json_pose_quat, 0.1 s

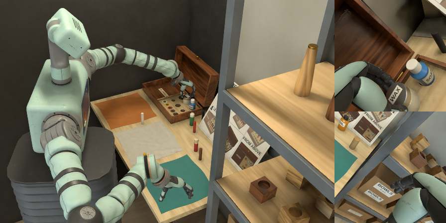R 400 -258 202, 0 0 -100, 99 17 0, 81, tips 13 -10 103, 18 89 104, 3 90 105. L 533 551 80, 1 -1 -100, -98 -19 -1, 35, tips 13 -13 104, 18 -62 105, 3 -60 105. Base. Camera 313 -1149 1218, 5 81 -59, 100 -6 0
{"right": {"position": [0.400, -0.258, 0.202], "rotation": [0.001, -0.643, -0.765, 0.000], "gripper": 0.081, "thumb": [0.013, -0.010, 0.103], "index": [0.018, 0.089, 0.104], "middle": [0.003, 0.090, 0.105]}, "left": {"position": [0.533, 0.551, 0.080], "rotation": [0.001, -0.771, 0.637, -0.008], "gripper": 0.035, "thumb": [0.013, -0.013, 0.104], "index": [0.018, -0.062, 0.105], "middle": [0.003, -0.060, 0.105]}, "base": [0.000, 0.000, 0.000]}

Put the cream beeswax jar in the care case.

{"right": {"rotation": [0.001, -0.643, -0.765, -0.001]}, "left": {"position": [0.533, 0.551, 0.079], "gripper": 0.021, "thumb": [0.015, -0.031, 0.101], "index": [0.017, -0.050, 0.103], "middle": [0.004, -0.055, 0.104]}, "base": [0.000, 0.000, -0.001]}
